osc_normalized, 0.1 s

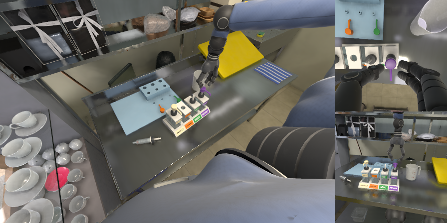R 608 -507 251, 0 0 -100, 17 -98 0, 35, tips 0 -29 177, 15 28 178, -15 28 178. Head -24 53. Camera 123 -39 806, 55 -23 -80, -40 -92 0

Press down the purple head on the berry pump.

[0.002, -0.001, -0.003, 0.000, 0.000, 0.000, 0.64, 0.000, 0.013, 0.000, 0.000, -0.010, 0.000, 0.000, -0.010, 0.000, 0.000, 0.000]
